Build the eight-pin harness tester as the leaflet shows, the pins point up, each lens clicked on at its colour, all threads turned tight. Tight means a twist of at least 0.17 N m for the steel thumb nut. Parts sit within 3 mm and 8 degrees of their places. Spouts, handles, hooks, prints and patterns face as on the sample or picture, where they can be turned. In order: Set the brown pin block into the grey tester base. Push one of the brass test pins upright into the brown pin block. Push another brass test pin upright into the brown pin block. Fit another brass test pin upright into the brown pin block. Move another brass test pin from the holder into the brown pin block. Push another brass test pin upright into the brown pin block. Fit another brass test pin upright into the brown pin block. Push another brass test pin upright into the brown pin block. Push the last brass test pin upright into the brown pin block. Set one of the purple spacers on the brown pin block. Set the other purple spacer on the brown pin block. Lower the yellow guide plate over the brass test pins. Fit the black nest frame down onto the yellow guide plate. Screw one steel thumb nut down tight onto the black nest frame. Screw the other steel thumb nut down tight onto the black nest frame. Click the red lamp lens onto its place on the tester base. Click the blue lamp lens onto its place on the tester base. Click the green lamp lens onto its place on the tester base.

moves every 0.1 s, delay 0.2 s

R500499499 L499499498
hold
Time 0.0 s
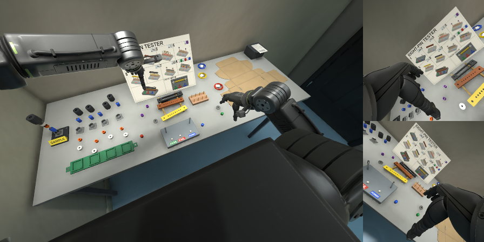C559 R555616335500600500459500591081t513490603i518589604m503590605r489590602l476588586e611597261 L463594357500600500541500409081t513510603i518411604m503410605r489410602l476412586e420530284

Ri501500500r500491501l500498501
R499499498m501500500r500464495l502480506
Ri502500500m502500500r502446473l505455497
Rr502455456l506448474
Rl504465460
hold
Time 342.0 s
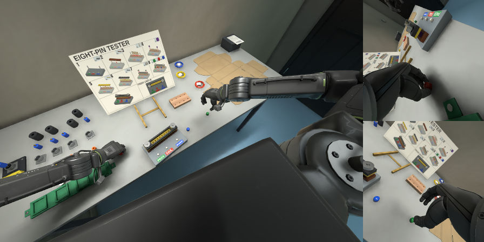C559 R536624348500600500442500581033t512516604i520562605m506562605r492534555l482533550e615552304 L430655300479596520431500428008t513470604i520446605m506452605r492466553l482467548e382566234

L507450501500499500500t501491497i499507498m499504498r500500498l500500498
L520444502t501490497r500500498e496474499
L535447504500499500500t501488496m500505498r500500498l500500498e500482511
L549457505500499500500t502487496i498508498r500499498e506493527
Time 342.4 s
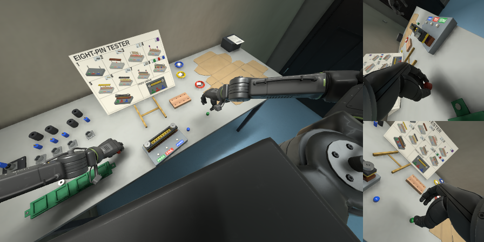C559 R536624348500600500442500581033t512516604i520562605m506562605r492534555l482533550e615552304 L431646300479596520431500428008t512470604i520447605m505452605r492467551l482467546e381559233

L559469506t502486495l500499498e513501544
L565481505500499500500m500506497e522512555
L569491503500498500500t501489497m500505498r500499499e530519562
L570500500t501491497i499507498m500504498l500499499
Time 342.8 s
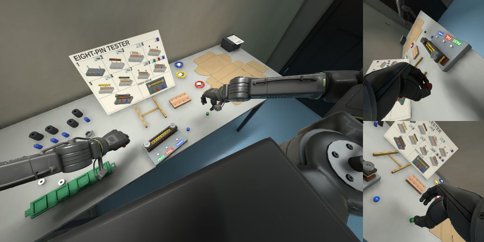C559 R536624348500600500442500581033t512516604i520562605m506562605r492534555l482533550e615552305 L446630302478596520432500427008t513470604i520446606m505452605r492466549l482467544e382555240

L569508498
L565518497501499499500r499499499
L559528496t502488496e549541539
L546534496t502487495i499508497m499505498
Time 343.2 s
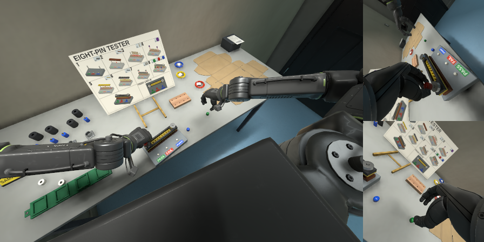C559 R536624348500600500442500581033t512516604i520562605m506562605r492534555l482533550e615552304 L469629303477596519433499425008t512470605i520447606m506452605r492465548l482465543e393563261

L530535496500499500500t502486495m499506498
L515528497r500499500
L505516497
Lt501489497m500504499
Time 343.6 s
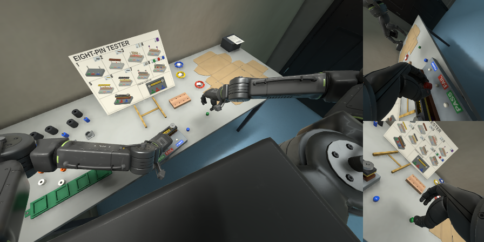C559 R536625348500600500442500581033t512516604i520562605m506562605r492534555l482533550e615552304 L486639302477596519434499425008t513469604i520446605m505452605r491464547l482465543e407577271

Lt501491497i499507498m500503499
hold
hold
hold
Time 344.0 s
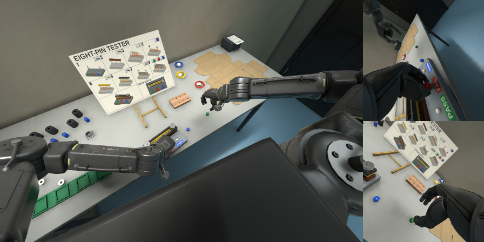C559 R536624348500600500442500581033t512516604i520562605m506562605r492534555l482533550e615552304 L488644302477596519435499424008t512470604i520447605m505452606r491464547l482465543e410580271

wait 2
L498501501501501499500
L496503503502501499500
L495505504
L497506504501500499500
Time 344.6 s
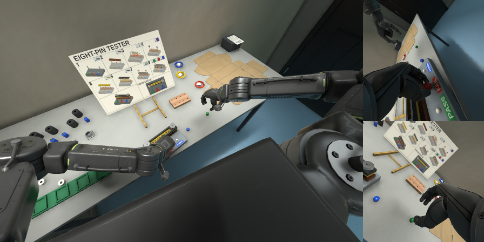C559 R536625348500600500442500581033t512516604i520562605m506562605r492534555l482533550e615552304 L488644302478596519434500425008t512470604i521447605m505452606r491464547l482465543e409580271

L498505504
L499504503
L500504501
L500505499
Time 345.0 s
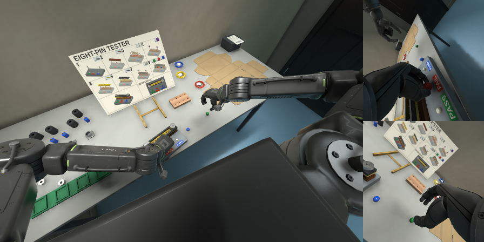C559 R536625348500600500442500581033t512516604i520562605m506562605r492534555l482533550e615552304 L487646304479596520434501425008t512470604i521447605m505452606r491464547l482465543e409581270

hold
hold
hold
hold
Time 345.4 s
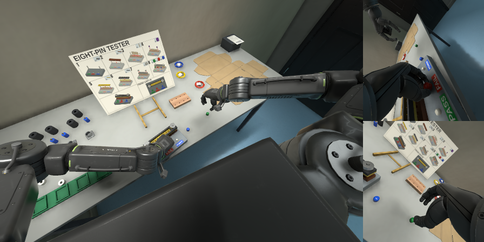C559 R536625348500600500442500581033t512516604i520562605m506562605r492534555l482533550e615552304 L487647305479596520434502425008t512470604i521447605m505452605r491464547l482465543e409581270

Lt501495499i499503499m500502499
Lt501500500i500501500m500501500
Lt500501500i500499500m500499500
Lt500501500i500498500m500498500
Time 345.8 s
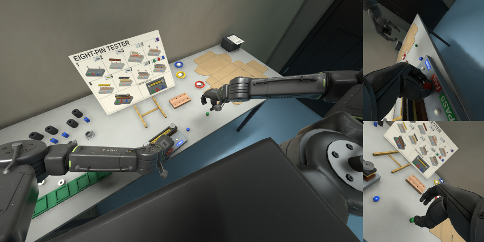C559 R536625348500600500442500581033t512516604i520562605m506562605r492534555l482533550e615552304 L487647305479596520434502425008t512470604i520447605m505452606r491464547l482465543e409582270

Lt500502500i500497500m500497500
Lt500502500i500497500m500497500
Lt501505500i500496500m500493500r500502502l500501503
L499500499i500498500r500501502
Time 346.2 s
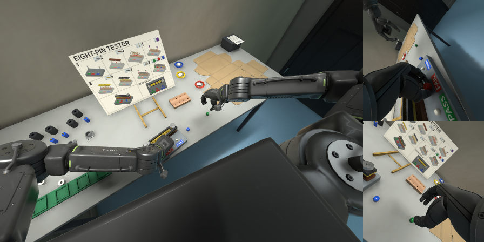C559 R536625348500600500442500581033t512516604i520562605m506562605r492534555l482533550e615552304 L487647304479596520434501425013t512472605i520445605m505450606r491464547l482465543e409582270

Li500501500r500502505l501502505
Lm500499500r500500504l500500503
L499498500497500497500r500501503l500500503
L499495501493500493500i499501500r500500502l500500502e493489501
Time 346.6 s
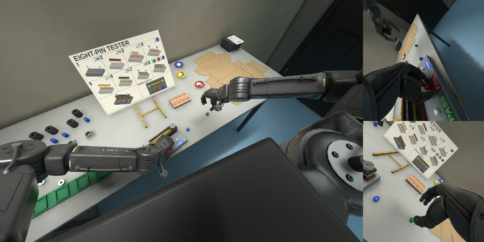C559 R536625348500600500442500581033t512516604i520562605m506562605r492534555l482533550e615552304 L487647304479596520434501425022t513477605i521442605m505443606r491465550l482466546e409582270

L499492502488500488500r500500502e488482500
L500491502486500485500r500500502
L500491502488500487500l501500501
L500494501493500492500r500500501
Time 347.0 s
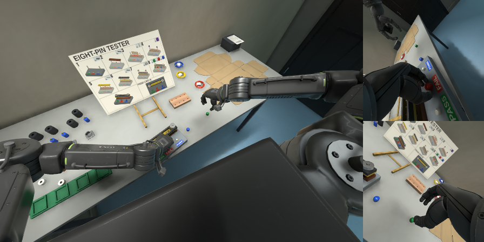C559 R536624348500600500442500581033t512516604i520562605m506562605r492534555l482533550e615552304 L487646305485598514434501425021t513477605i520444605m505444606r491466553l482467549e407579270

hold
L499499499499500499500
hold
hold
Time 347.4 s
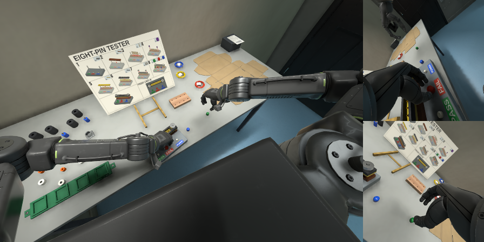C559 R536624348500600500442500581033t512516604i520562605m506562605r492534555l482533550e615552304 L487644305497600503434500425021t513477605i520444605m505444606r491466555l482467550e404575269

hold
Lt500494500i500505500m500506500
hold
Li500506500m500506500
Lt500495500i500506500m500505500
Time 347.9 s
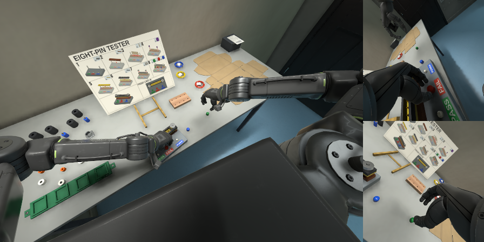C559 R536624348500600500442500581033t512516604i520562605m506562605r492534555l482533550e615552304 L487644305497600503434500425020t513477605i520444606m505444606r491466555l482467550e404575269

Lt501489496i500505498m500506497
Lt500498500i500503500m501503500
L500501499t501490496i499505498m500505497
L500503499t502481491i498511496m499510495r500500498l500500498
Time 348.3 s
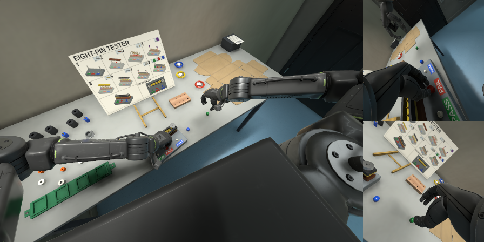C559 R536624348500600500442500581033t512516604i520562605m506562605r492534555l482533550e615552304 L487644305497600503434500425004t513469604i520452605m505452605r491466555l482467550e404575269

L500506499t500503501i500499500m500499500r500501501l500500501
L500507499l500500501
L500509499
L499511499t500507503
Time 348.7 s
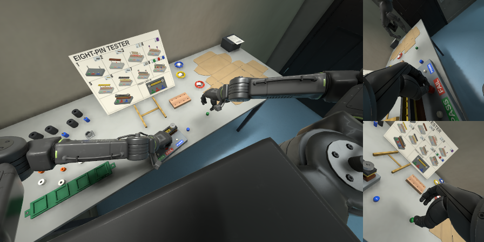C559 R536624348500600500442500581033t512516604i520562605m506562605r492534555l482533550e615552304 L487645305497600503434500425000t513462602i519456604m504458603r491466554l482467549e404575269

L498513499t500508503m500499501
L498515500t500509503
L498516500t501511503
Lt501512504
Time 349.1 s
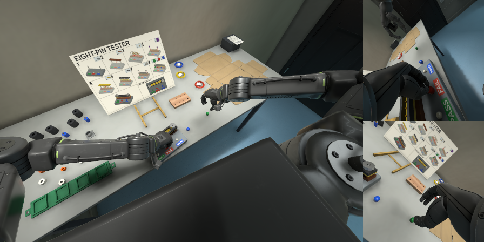C559 R536624348500600500442500581033t512516604i520562605m506562605r492534555l482533550e615552305 L487645306497600503434501425000t512463602i519453605m505453605r492467556l482467550e404576270

Lt501513505
Lt502514505
Lt502515505
Lt502517505
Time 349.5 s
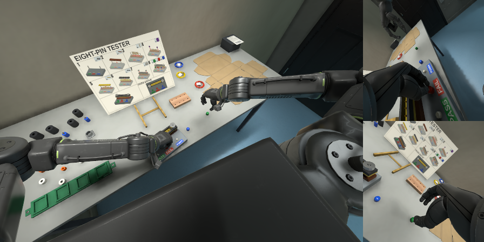C559 R536624349500600500442500581033t512516604i520562605m506562605r492534555l482533550e615552306 L487645306497600503434501425000t512463602i519453605m505453605r492467556l482467550e404576270

Lt503518505
hold
L497514500t504526503i500494500m500494500
L497508500t504531502i500491501m500491500
L498506499502500503500t504534501i500492500
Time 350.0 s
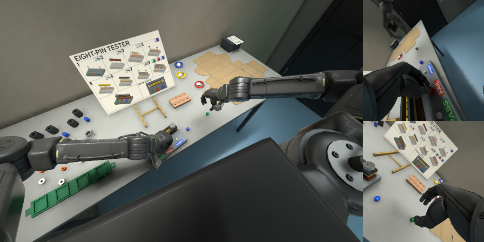C559 R536624348500600500442500581033t512516604i520562605m506562605r492534555l482533550e614552306 L487645306497600503434501425000t512464604i519453605m505453605r492467556l482467550e404575270

L500503498508500507500t501519499
L502501495512500513500t498493499
L503504494514500515500t497485499e517513507
L502504496512500513500t498485499e516510508
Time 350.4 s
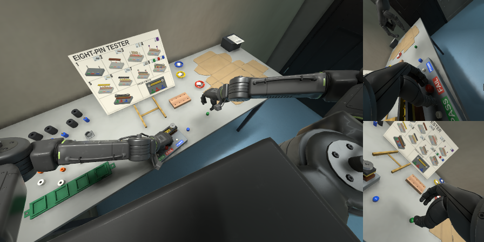C559 R536624348500600499442500581033t512516604i520562605m506562605r492534555l482533550e615552304 L487646305494600505434500425038t515494606i519444605m505444605r491467556l482467550e405577268

L501503498508500508500
hold
Lt500498500
hold
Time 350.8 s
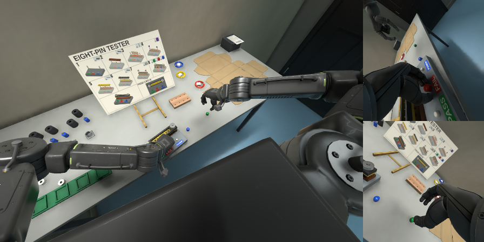C559 R536624348500600500442500581033t512516604i520562605m506562605r492534555l482533550e615552304 L487648305479596519434500425023t513479605i520444605m505444605r491467556l482467550e409581271

Li501500501
hold
Lt500497500i501501501m500503500
Lt500495500i500505500m500505500
Lt500495500i500506500m500506500
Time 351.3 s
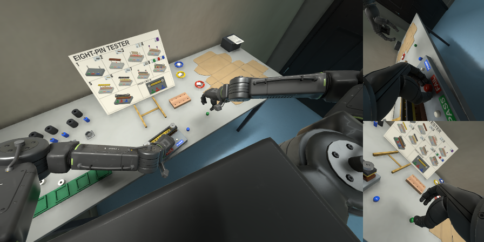C559 R536624348500600500442500581033t512516604i520562605m506562605r492534555l482533550e615552304 L487648305478595520434500425021t513477605i520444606m505444605r491467556l482467550e410581271

Lt500499500i500507500m500506500
Li500507500m500506500
Li500502499m500506499
Lt500497499i500504499m500501499
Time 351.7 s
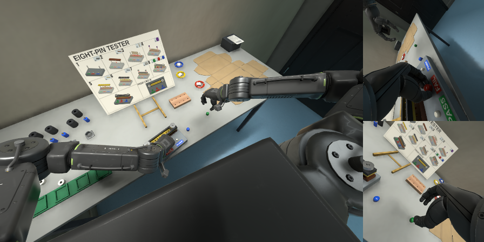C559 R536624348500600500442500581033t512516604i520562605m506562605r492534555l482533550e615552304 L487647305478595520434501425014t513476605i520449606m505450606r491467556l482467550e410581271

Lt500494499i499504499m500501499r500499499l500500499
Lr500500498l500500498
L499500498
L499500499i500504498r500500498
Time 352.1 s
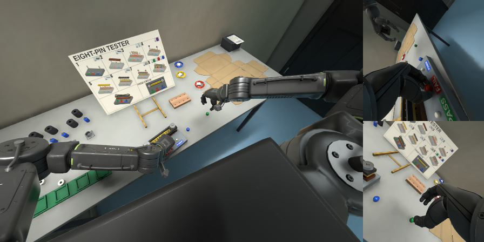C559 R536624348500600500442500581033t512516604i520562605m506562605r492534555l482533550e615552304 L487647305478596520434501425013t513476605i520450606m505451606r491466555l482467550e410581271

L499499499
L499498499
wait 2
L499498499
hold
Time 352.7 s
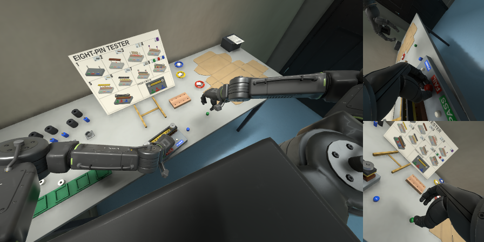C559 R536624348500600500442500581033t512516604i520562605m506562605r492534555l482533550e615552304 L487647305478596520434500425012t513475605i521450606m505451606r492466553l482467548e410581271

hold
R491502493502497498500t501503500m500499500 Lt500498499i499502499m500501499
R482504488504494497500t501514497i499494499m499493498r500500499l500500499 Lt499500500i500501500m499500500
R473508482506489495500t500503500i500499500m499498500r500499500l501500500 Lt500501500i500499500m500499500
R469510479507486494500t501515496i499492499m499492498r500500499l500500498 Lt500502500i500498500m500498500
R469513478508483493500t500494502i500502501m500502501r500500501l500500501 Lt500502500i500498500m500497500
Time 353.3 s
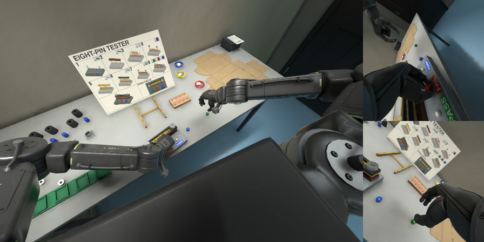C559 R532625346502600502439499579024t513523603i520560604m505559604r492534555l482533550e613552306 L487647305478595520434500425013t513476605i521449606m505451606r492466553l482467548e410581271

R470514478508482493500e474505528 Lt500503500i500497500m500496500
R472516480508482493500l500500501e472507527 Lt500507500i500492500m500490500r500500501l500500501
R473519481508482493500e470510526 L500498499t500504500i499493500m500492500
R475525482508482493500 L499489499t500502499i499495499r500500502
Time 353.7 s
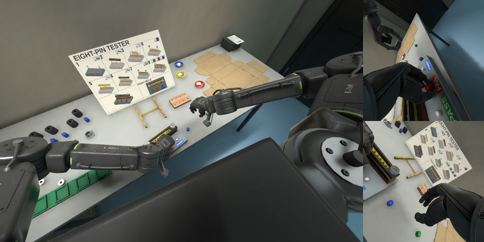C559 R522630339508599513424498565026t513521604i520560605m505559605r492534556l482533550e606554315 L487647305478595520434500425019t513478605i521446606m505447606r492466553l482467548e410580271

R479530484508483494500e473523517 L495477499500499499500i499499499
R485531488506487495500e479524511 L483466500500495498500l501500501
R491527492504492497500e485521506 L468461501499491497500
R496517496e490511504 L453464501499487496500
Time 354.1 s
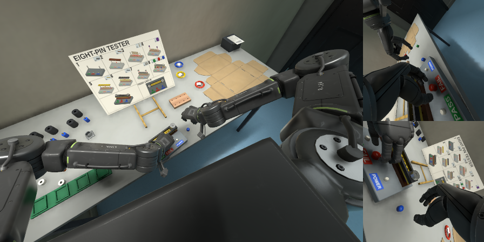C559 R515639334513596524412499548029t513519605i520561605m505560605r492534556l482533550e596558323 L487642305478596520434501424028t513481604i520440605m505440606r492466555l482467549e409579271

Re496504502 L443471500499484495500
R500502498 L437478500499482494500
L435483499498480494500
L435487498498479494500e467481448
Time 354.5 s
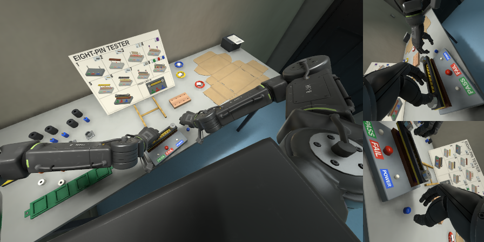C559 R513645333513595527410500544029t513519605i520561605m505560605r492534556l482533550e592564325 L471631305481597515447503415028t513481604i520440605m505440606r492466555l482467550e397570264

L437490496498478494500e471481448
L438493493498478494500
L440494489498478493500
L440495484498478493500
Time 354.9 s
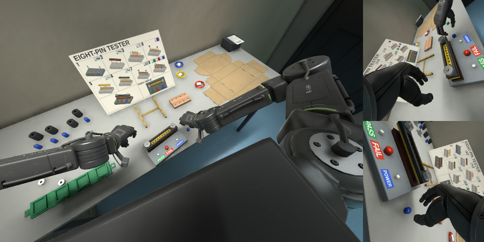C559 R513645333513595527410500544029t513519605i520561605m505560605r492534556l482533550e592564325 L449626305485599509470504405028t513481604i520440605m505440606r492466555l482467550e385563246

L440496480498479493500
L439497477498479494500
L439498475498480494500
L440498475498482495500
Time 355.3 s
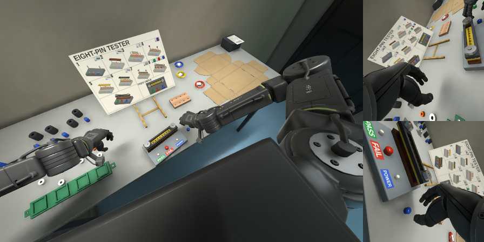C559 R513645333513595527410500544029t513519605i520561605m505560605r492534556l482533550e592564325 L428625299493600504495503400028t513481604i520440605m505440606r492466555l482467550e380559226

L443499476499484496500
L452499480499488497500
L464499484499492498500
L479499490
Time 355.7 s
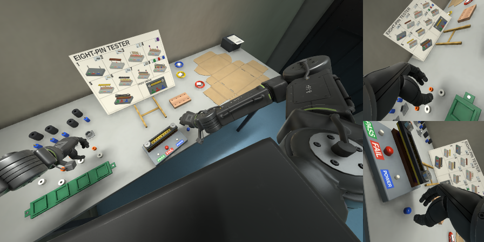C559 R513645333513595527410500544029t513519605i520561605m505560605r492534556l482533550e592564325 L408624291499600501517501401028t513481604i520440605m505440606r492466555l482467550e380555206

L491499495500498500500
hold
hold
hold
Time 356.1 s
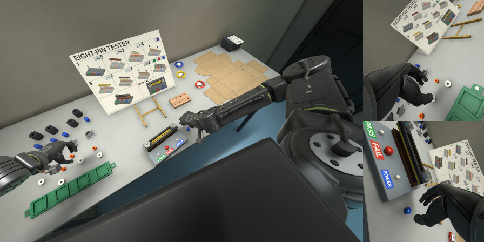C559 R513645333513595527410500544029t513519605i520561605m505560605r492534556l482533550e592564325 L401624288500600500522500402028t513481604i520440605m505440606r492466555l482467550e381553199

hold
hold
R501500500 L501500500
hold
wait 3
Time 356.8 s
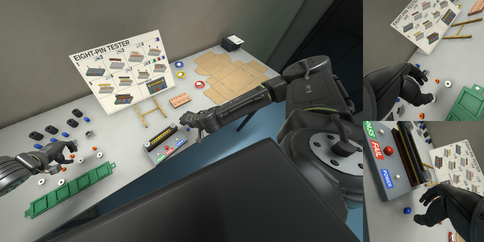C559 R513645333513595527410500544029t513519605i520561605m505560605r492534556l482533550e592564325 L401625288500600500522500402028t513481604i520440605m505440606r492466555l482467550e381553199

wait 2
R501506499
R502513499
R502520499
R502523498
R501522499
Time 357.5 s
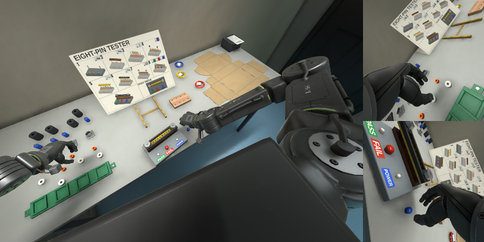C559 R514646333513595527410500544029t513519605i520561605m505560605r492534556l482533550e592565325 L401625288500600500522500402028t513481604i520440605m505440606r492466555l482467550e381553199

R501518499
R500511499 L501499499
R500505499
hold
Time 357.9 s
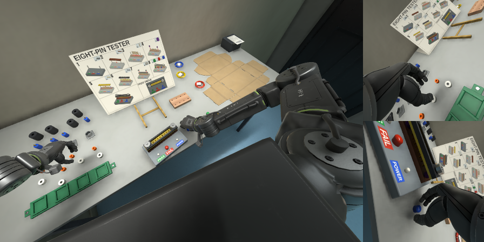C559 R514654333513595527410500544029t513519605i520561605m505560605r492534556l482533550e590569325 L401625288500600500522500402028t513481604i520440605m505440606r492466555l482467550e381553199

hold
Rt500504499i501498500m500498500
Rt500507499i501496500m500496500
Rt500506500
Ri501496500m500496500
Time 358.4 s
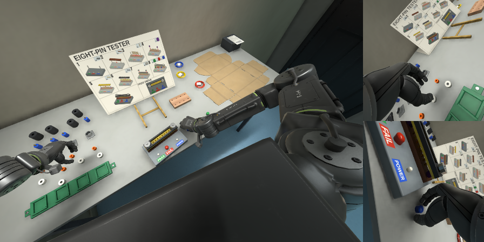C559 R514655333513595527410500544028t513519605i519560605m505560605r492534556l482533550e590570325 L401625288500600500522500402028t513481604i520440605m505440606r492466555l482467550e381553199

Rt500502500i500496500m500496500
Rt500504500i500496500m500496500
Ri500495500m500496500
Rt500504500i500495500m500496500
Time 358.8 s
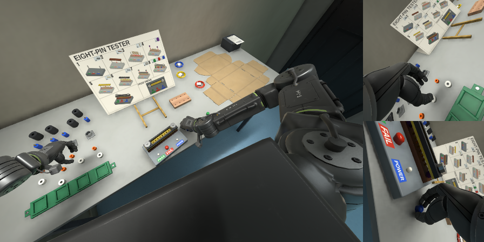C559 R513655333513595527410499544019t513525605i520558605m505555605r492534556l482533550e590570325 L401625288500600500522500402028t513481604i520440605m505440606r492466555l482467550e382553199

Rt499499500i500495500m501500500
Ri500494500m500501500
Ri500494500
Ri500493500
